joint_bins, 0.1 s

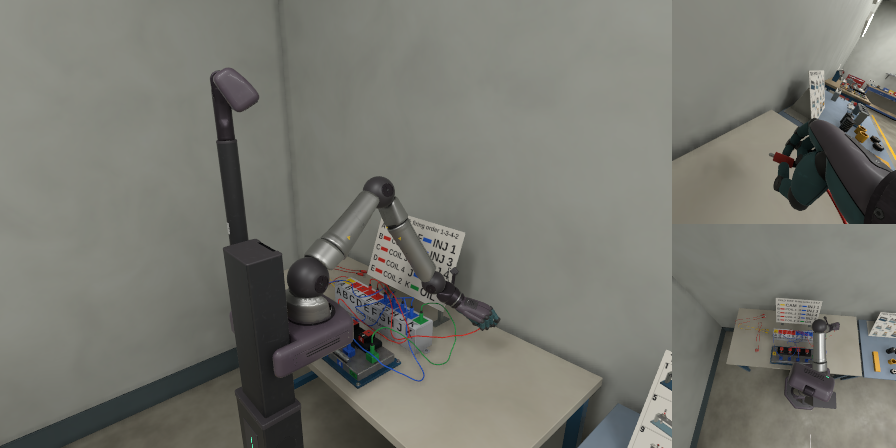R joints -7 60 -23 100 65 -26 10, 608 -212 117, 38 -14 -91, 26 -93 25, 2, tips 17 35 105, 18 58 108, 6 45 62, -10 43 56, -22 41 51. Torso joints 806. Base. Camera -483 -868 903, 57 76 -32, 79 -61 -4

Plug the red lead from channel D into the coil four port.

126 124 127 135 122 126 126 0 128 128 128 128 128 128 128 128 128 128 128 128 128 128 128 128 128 128 128
